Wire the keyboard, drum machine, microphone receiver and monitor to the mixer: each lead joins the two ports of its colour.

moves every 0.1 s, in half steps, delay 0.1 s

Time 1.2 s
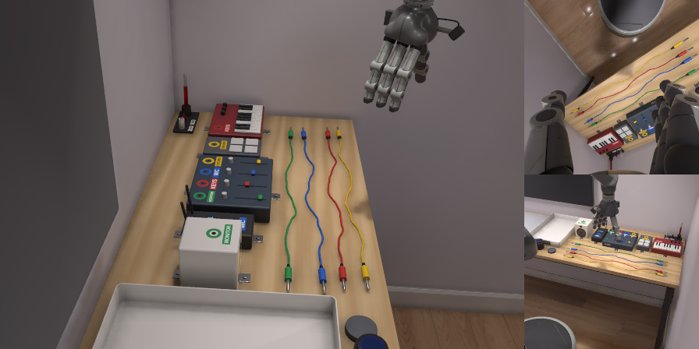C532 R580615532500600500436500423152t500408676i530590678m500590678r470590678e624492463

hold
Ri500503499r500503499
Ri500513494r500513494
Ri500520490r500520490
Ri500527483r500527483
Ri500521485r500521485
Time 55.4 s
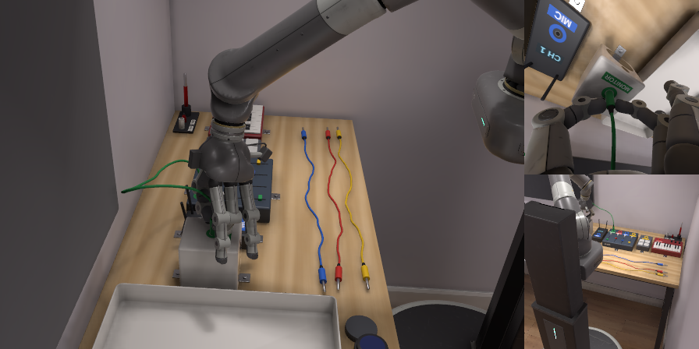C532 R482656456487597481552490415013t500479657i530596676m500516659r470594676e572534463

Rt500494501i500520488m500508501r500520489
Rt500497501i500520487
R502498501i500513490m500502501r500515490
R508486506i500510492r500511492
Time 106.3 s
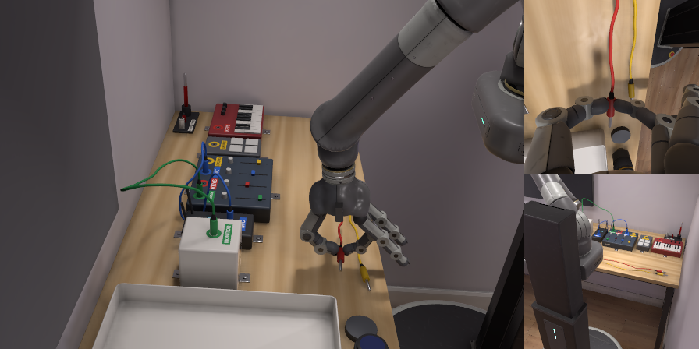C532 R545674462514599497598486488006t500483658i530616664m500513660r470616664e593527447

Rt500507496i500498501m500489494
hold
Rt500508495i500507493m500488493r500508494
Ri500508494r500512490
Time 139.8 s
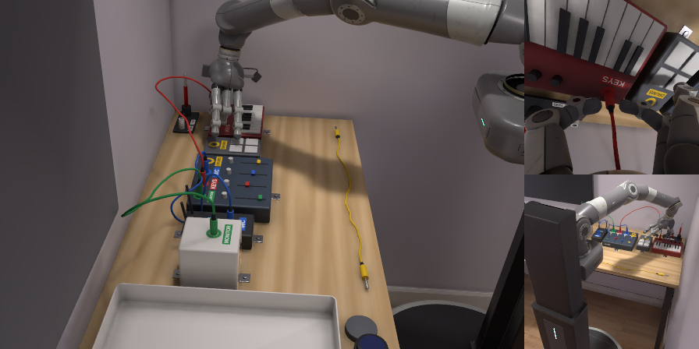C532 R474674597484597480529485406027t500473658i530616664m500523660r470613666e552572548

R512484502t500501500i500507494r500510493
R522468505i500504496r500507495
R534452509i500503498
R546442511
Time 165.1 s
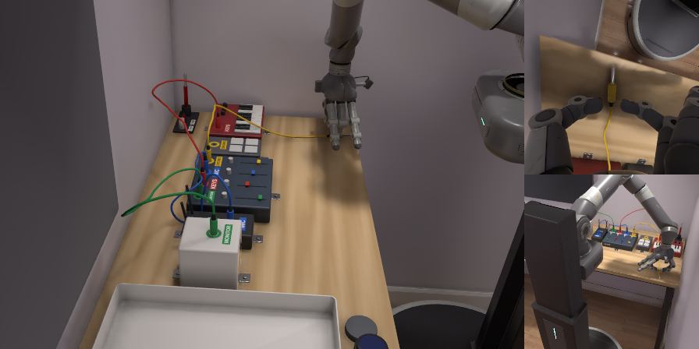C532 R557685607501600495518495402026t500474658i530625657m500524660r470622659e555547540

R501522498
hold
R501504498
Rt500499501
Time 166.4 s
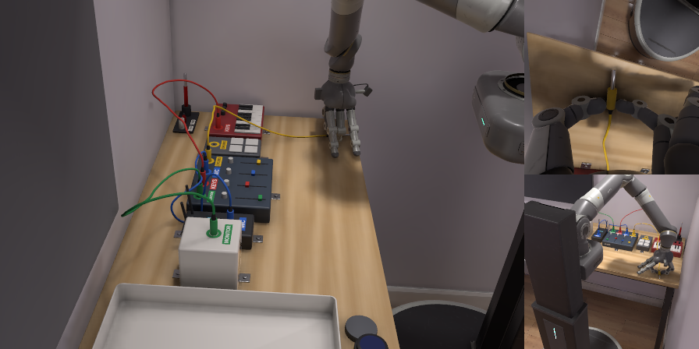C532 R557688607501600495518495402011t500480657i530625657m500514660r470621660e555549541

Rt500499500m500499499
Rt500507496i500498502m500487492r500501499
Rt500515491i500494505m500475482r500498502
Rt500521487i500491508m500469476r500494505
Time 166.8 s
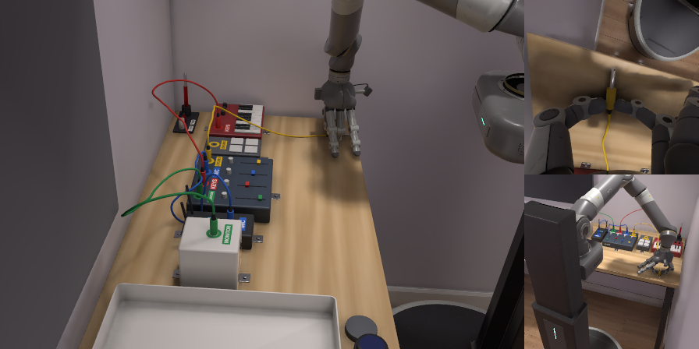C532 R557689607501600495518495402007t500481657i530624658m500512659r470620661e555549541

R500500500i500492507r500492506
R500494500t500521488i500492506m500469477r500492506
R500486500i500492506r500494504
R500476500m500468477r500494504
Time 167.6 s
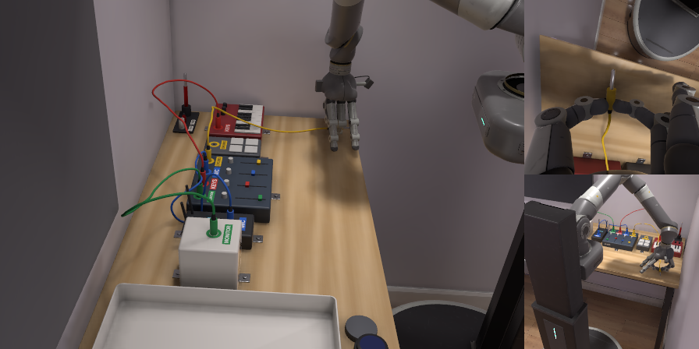C532 R557678607501600495518495402005t500483657i530607670m500512659r470604672e557542538

R500474500i500495503
R500488500
Ri500498501r500499501
Ri500498501r500498501
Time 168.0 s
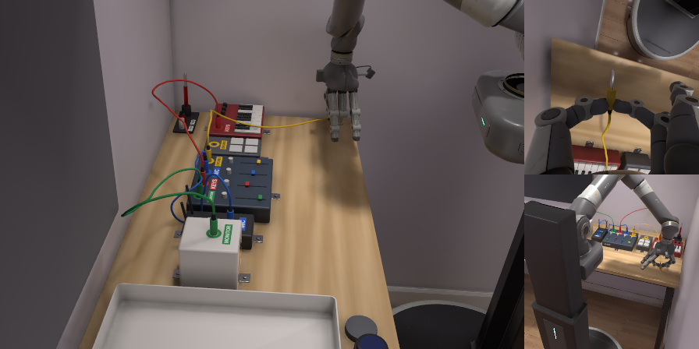C532 R557675607501600495518495402005t500483657i530603673m500512659r470603673e557540537

Rr500499500
Ri500509494r500509494
Ri500518488r500518488
Ri500518487r500518487
Ri500514488r500513489
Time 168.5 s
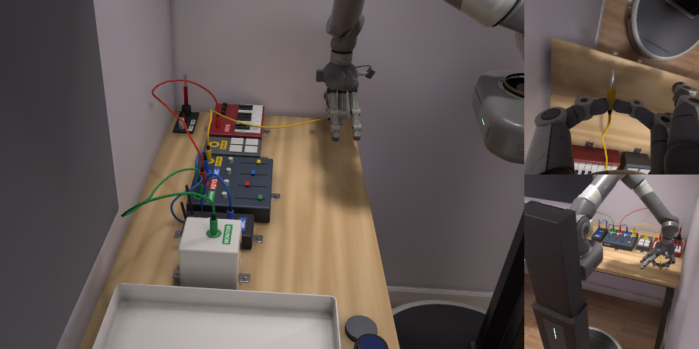C532 R557675607501600495518495402005t500483657i530615665m500512659r470615665e557540537

Ri500508493r500508493
Ri500507493r500507494
Ri500506494
hold
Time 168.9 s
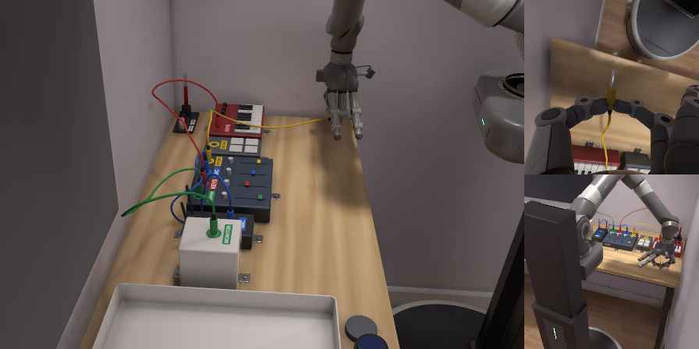C532 R557675607501600495518495402005t500483657i530622659m500512659r470625657e557540537

hold
hold
R483484493497498505500
R463468485495494513500
R446456478494492520500
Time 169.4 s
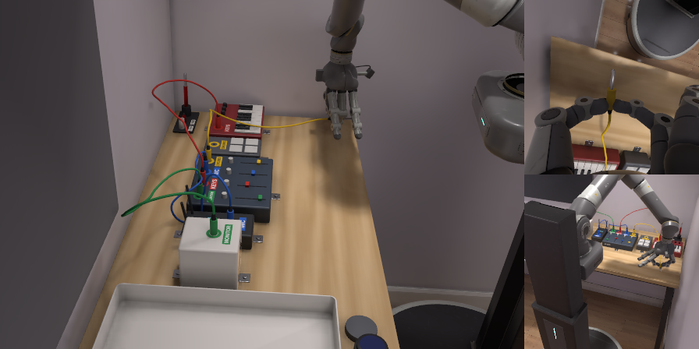C532 R554672606498600494520494402005t500483657i530622660m500512659r470625657e559536536

R433452473491490525500
R422456472488488527500
R418462470488486527500
R417470469487486529500
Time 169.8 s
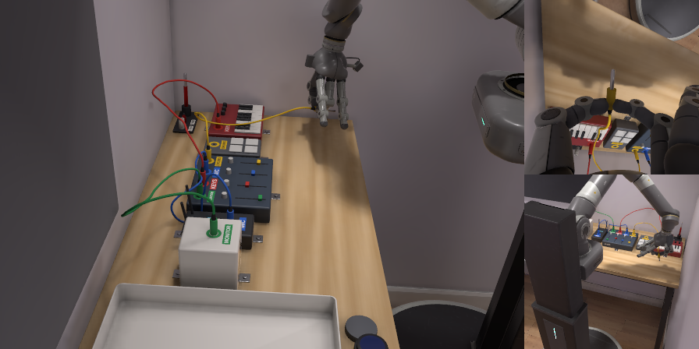C532 R539663599480597486529492405005t500483657i530622660m500512659r470625657e565528538

R415474468486486531500
R417478469486486531500
R416482471484486530500
R414484470485486528500
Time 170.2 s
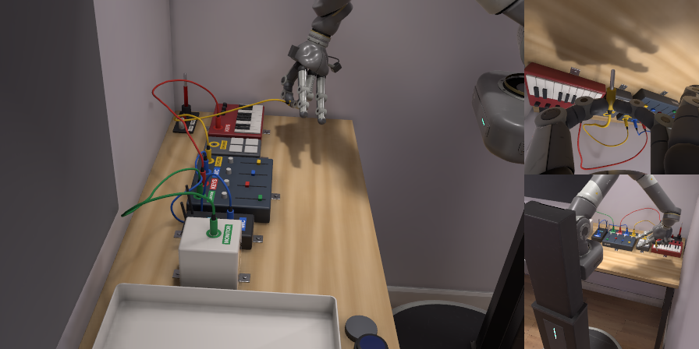C532 R519657592462588473541490409005t500483657i530622660m500512659r470625657e568527545

R414486470485486528500
R417492469483486527500
R418500470485486524500
R420508471487490520500
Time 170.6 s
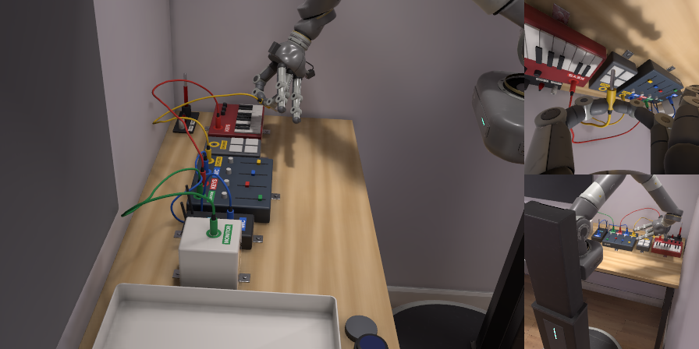C532 R500654585450576458553489416005t500483657i530622660m500512659r470625657e567533552

R424514468489492517500
R432522470493494512500
R437530473495496509500
R439534474
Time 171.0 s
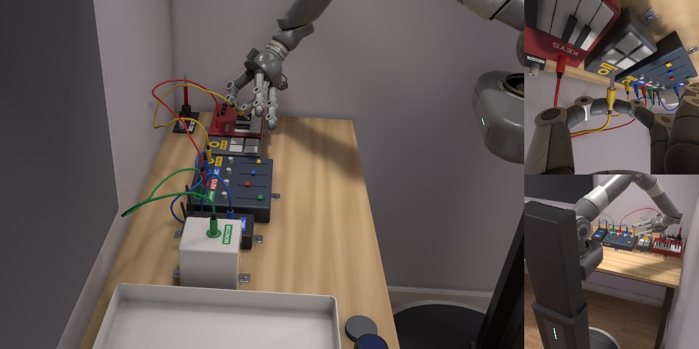C532 R484657578445567450559489420005t500483657i530622660m500512659r470625657e563544556

R442532476498500504500
R456526481498500504500
R469518486498500504500
R483508493
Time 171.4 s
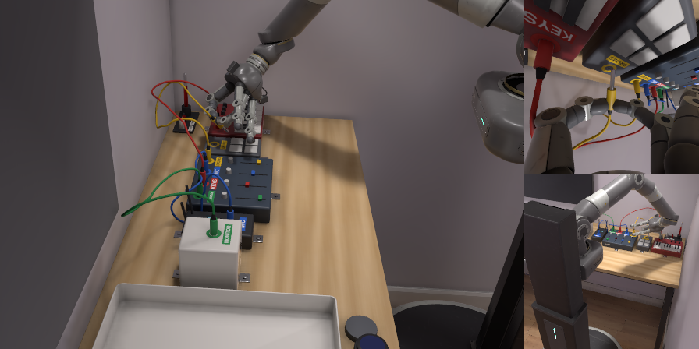C532 R471664573444564448561489421005t500483657i530622660m500512659r470625657e560553555

R495504497
hold
hold
hold
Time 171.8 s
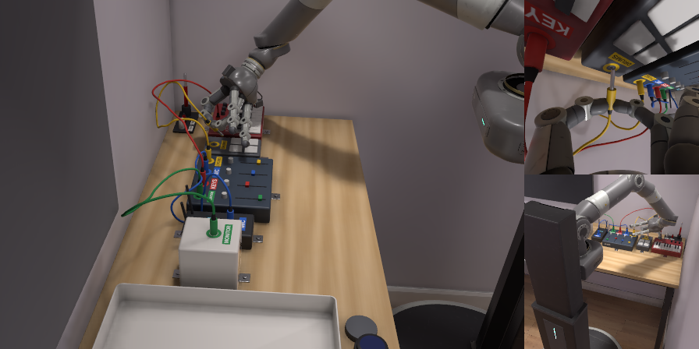C532 R471665572444564448561489421005t500483657i530622660m500512659r470625657e559553555

R488506493492502511500
R476512485484502521500
R478516486488502514500
R483516489
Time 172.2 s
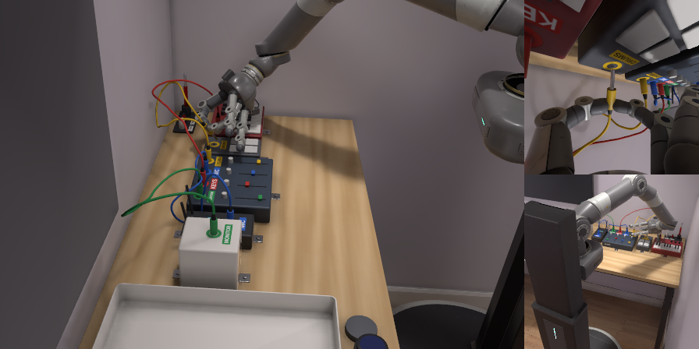C532 R467667570437555444561489421005t500483657i530622660m500512659r470625657e560559559

R491514491
R497512496
R502510501
R502508501
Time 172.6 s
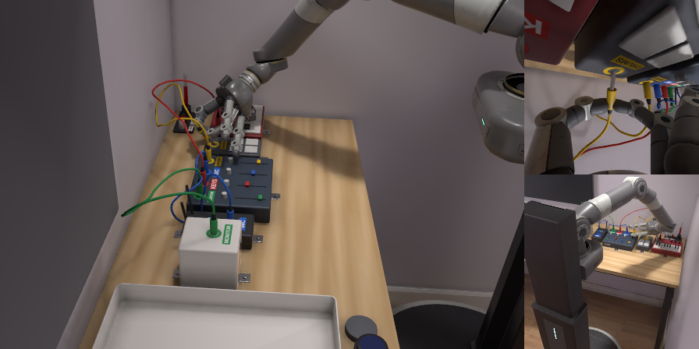C532 R466669569437554444561489421005t500483657i530622660m500512659r470625657e559562559

R504504502
R506504506
R511500508504498497500
R515498510507498490500
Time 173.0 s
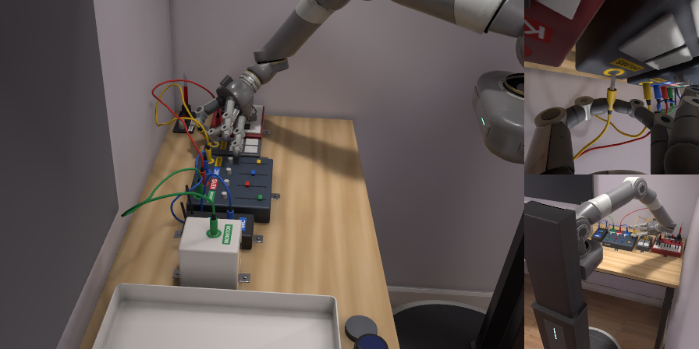C532 R467669570438555445561490421005t500483657i530622660m500512659r470625657e560561559

R518500512516498483500
R522500514523498478500
R524500515527498476500
R523502512529498475500
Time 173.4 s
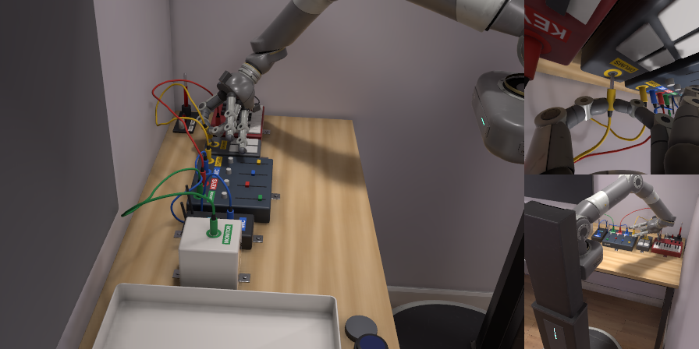C532 R470668572447571453561493421006t500483657i530622660m500513661r470625657e557554551

R519504510530498473500e479478430
R514506508529498475500e478488427
R508508502527500476500
R504510500523500478500
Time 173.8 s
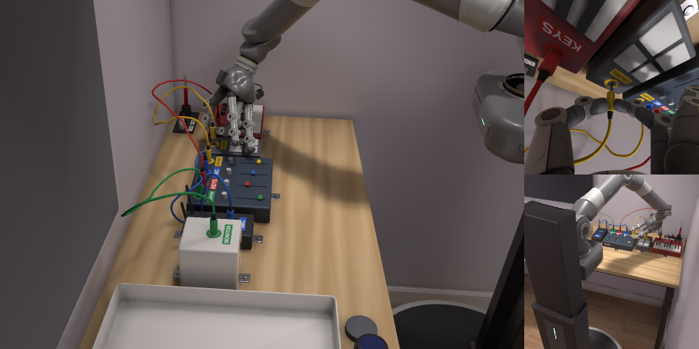C532 R474669574462587469561498421006t500483657i530622660m500512661r470625657e553550536

R502512501516500486500
R502516501
hold
hold
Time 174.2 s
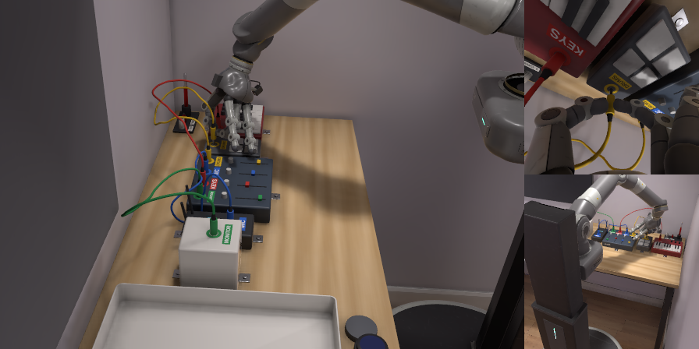C532 R474671574467591475561500421006t500483658i530622660m500512661r470625657e552551532

hold
hold
hold
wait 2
Rt500517489m500472480
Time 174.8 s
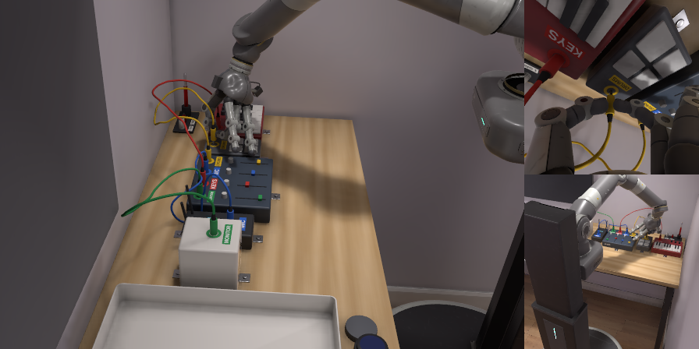C532 R474672574468591475561500421006t500483658i530622660m500512661r470625657e551551532

R497498501501498498500t500507496i500502498m500488493r500501500
R497498501502498492500t500499500i500501500m500501500
R496498498503498486500t500498500m500502500
R493496496504496480500t500496500i500501499m500504500
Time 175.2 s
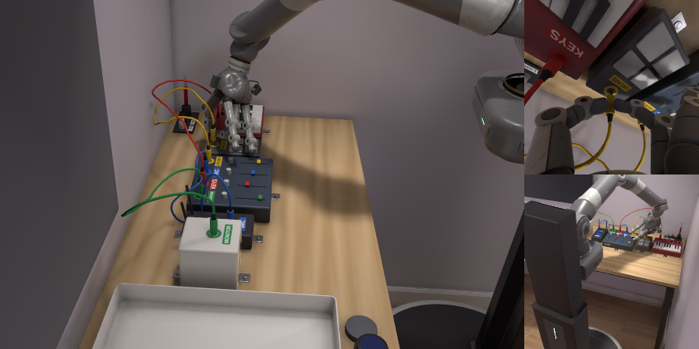C532 R474672574473593476562498421007t500482657i530621660m500513661r470625657e551553531

R492494494503496477500t500495500i500499501m500504500
R494496494504498480500t500491501i500502499m500510499
R496496498505498482500t500493500i500502498m500508499
Rt500498500i500502498m500505499
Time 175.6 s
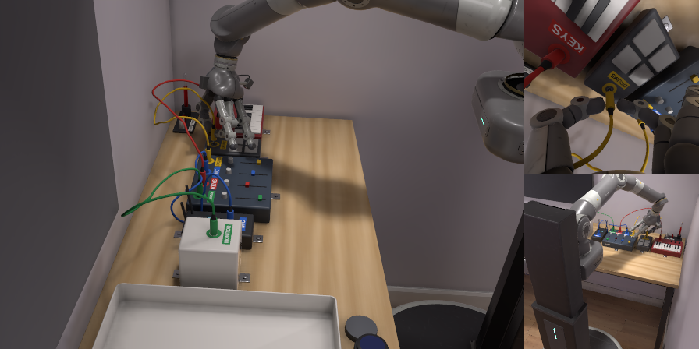C532 R473670573489597479563490423024t500475658i530622659m500522661r470625657e549560531

R500500500i500503497m500501500
R500500500m500499500r500499500
Ri500505496
Rt500505501i500504497m500496500
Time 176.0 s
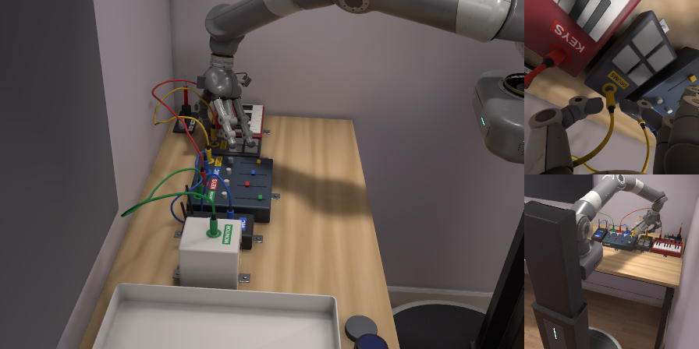C532 R473670573490597479563490423024t500475658i530622659m500522660r470624657e549561531

Rt500505500m500495500
Rm500495500r500501500
R500500500501500498500t500504500m500495500
Rm500495500
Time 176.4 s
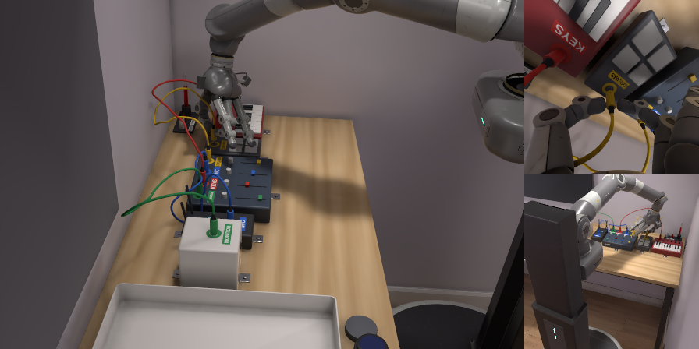C532 R473670573490597479563490423012t500480658i530623658m500516660r470626656e549561531

Rt500503500m500495500
Rt500502498i500501499m500494497r500499501
Rt500511493i500498502m500481488r500496503
Rt500518487i500494505m500471477r500493506
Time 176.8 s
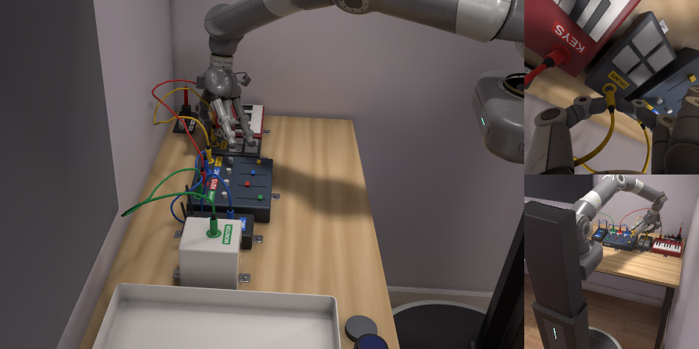C532 R473671573490597479563490423009t500482658i530622659m500514660r470623658e549561531

Rt500520486i500492507m500469475r500493506
Rt500522486i500491507m500468476r500492506
R504502497i500493505m500467476r500492506
R505508496i500495504r500492506
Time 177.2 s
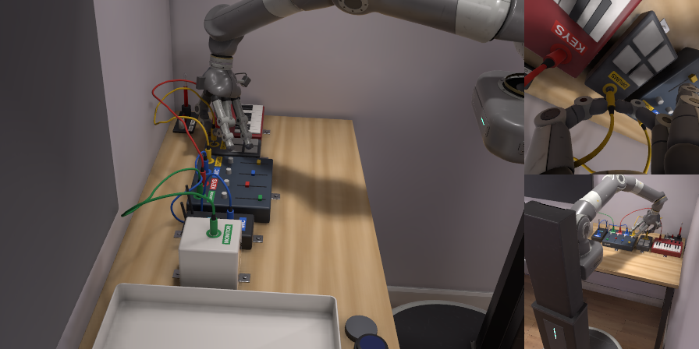C532 R473671573490597480563490423007t500482657i530612667m500513659r470614666e549561530

R505512496i500496503r500492505
R506518497498500499500r500493505
R507522495495500497500
R508524493492498494500r500496502
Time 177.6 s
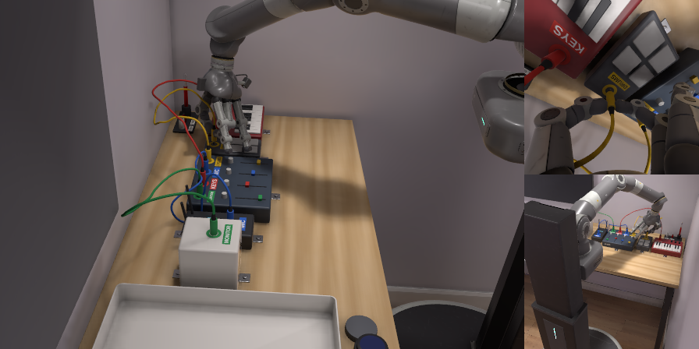C532 R473672573489597479563490423007t500482657i530608670m500513659r470606671e549562531

R509530491488496489500r500501499
R511538488486496488500
R514542487490498490500r500498501
R514536487
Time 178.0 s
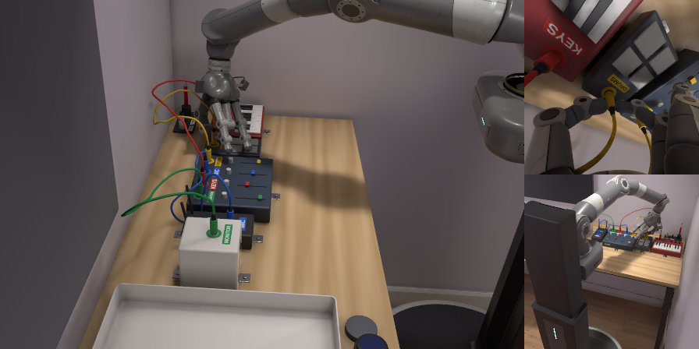C532 R473675573495596473564482425008t500481657i530608670m500513659r470605672e549568537

R515528490
R513526489r500497501
R511518492497500496500
R508508493499502497500r500497501
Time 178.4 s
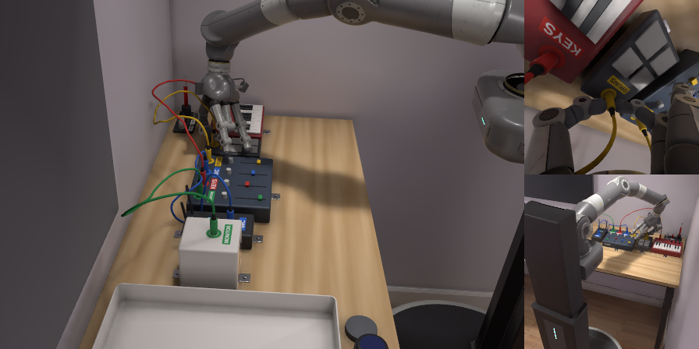C532 R473675572494596474564483425008t500481657i530608670m500513659r470600674e549568536

R508508493r500496502
R508508493r500495502
hold
hold
R504504497t500521487i500501499m500471479r500502499
